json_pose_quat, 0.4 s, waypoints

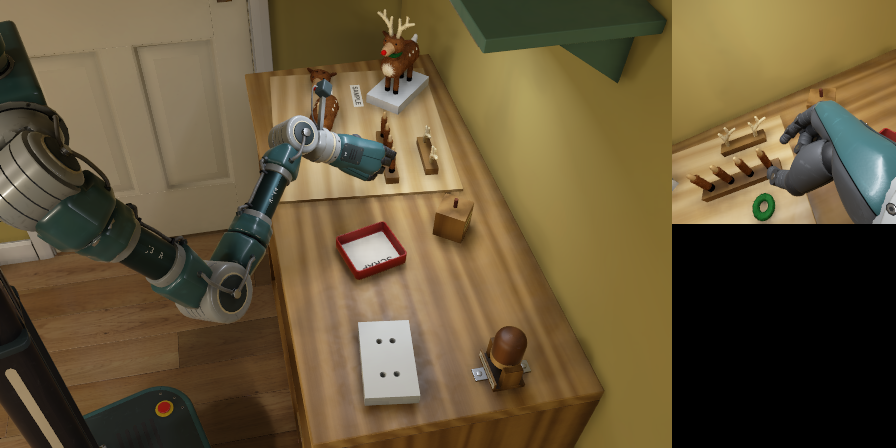R 678 -3 120, 62 46 -64, 58 -81 -1, 20, tips 15 22 124, 16 71 125, 6 43 74, -10 40 66, -21 39 60. Base. Camera 103 -903 1028, 32 61 -72, 88 -47 0
{"arm": {"position": [0.678, -0.003, 0.120], "rotation": [0.136, -0.862, -0.275, -0.403], "gripper": 0.020, "thumb": [0.015, 0.022, 0.124], "index": [0.016, 0.071, 0.125], "middle": [0.006, 0.043, 0.074], "ring": [-0.010, 0.040, 0.066], "little": [-0.021, 0.039, 0.060]}, "base": [0.000, 0.000, 0.000]}

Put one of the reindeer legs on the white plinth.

{"arm": {"position": [0.707, 0.008, 0.079], "gripper": 0.010, "thumb": [0.015, 0.030, 0.125], "index": [0.015, 0.064, 0.125], "middle": [0.007, 0.043, 0.074], "ring": [-0.010, 0.040, 0.065]}}
